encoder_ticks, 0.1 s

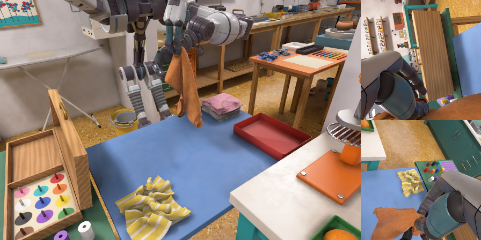R joints 136 39 -104 97 84 -100 102, 751 -199 407, -18 9 -98, 62 -76 -18, 0, tips 20 50 151, 25 71 154, 5 68 153. L joints 97 25 -77 100 92 -33 -87, 722 -234 309, 66 -56 -50, 65 76 -1, 14, tips 22 -41 153, 30 -76 154, 6 -75 155. Torso joints 485. Base. Camera 1412 -621 585, -73 46 -51, 55 83 -5
3599,2494,862,3148,3000,913,3208,0,20,50,151,25,71,154,5,68,153,3152,2328,1174,3182,3098,1671,1062,14,22,-41,153,30,-76,154,6,-75,155,485,0,0,2048

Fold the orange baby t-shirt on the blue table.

3599,2494,862,3148,3001,912,3208,0,26,80,137,29,48,145,7,59,149,3151,2330,1175,3183,3099,1670,1061,7,22,-45,153,30,-71,154,6,-72,155,485,0,0,2048
